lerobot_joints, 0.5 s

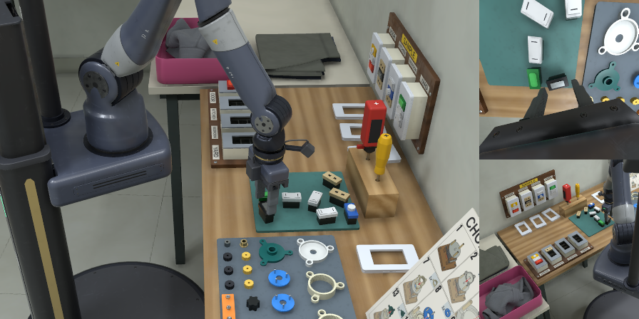R joints 53 42 103 0 35 -48, 295 -307 61, 0 1 -100, -8 -100 -1, 51. Torso joints 532. Base. Camera -271 -1237 943, 38 72 -58, 89 -46 2
{"j1.pos": 52.7, "j2.pos": 42.0, "j3.pos": 103.2, "j4.pos": 0.2, "j5.pos": 35.2, "j6.pos": -48.1, "grip.pos": 46, "t1.pos": 532.4, "forward.pos": 0.0, "left.pos": 0.0, "turn_left.pos": 0.0}

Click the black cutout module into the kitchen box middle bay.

{"j1.pos": 52.4, "j2.pos": 43.6, "j3.pos": 103.1, "j4.pos": 0.2, "j5.pos": 33.8, "j6.pos": -47.3, "grip.pos": 46, "t1.pos": 532.4, "forward.pos": -0.1, "left.pos": -0.1, "turn_left.pos": 0.0}
